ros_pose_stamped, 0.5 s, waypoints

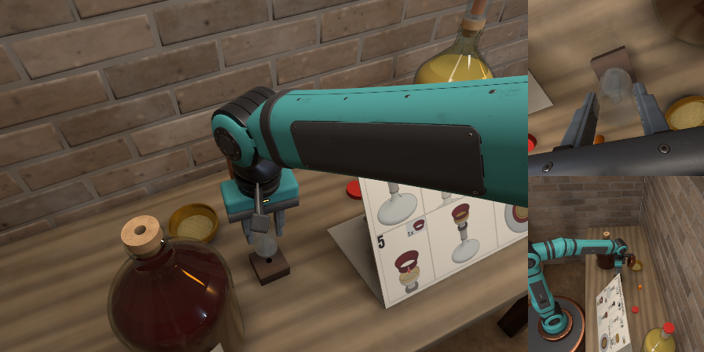R 568 121 118, 0 0 -100, 30 96 0, 41. Camera 236 294 619, 63 -34 -70, -54 -84 -7
pose: {position: {x: 0.5676, y: 0.1214, z: 0.1179}, orientation: {x: 0.150, y: 0.989, z: 0.000, w: 0.001}}
gripper: {position: 0.0406}

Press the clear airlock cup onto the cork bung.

pose: {position: {x: 0.5532, y: 0.1899, z: 0.3182}, orientation: {x: 0.200, y: 0.980, z: -0.002, w: 0.000}}
gripper: {position: 0.0344}
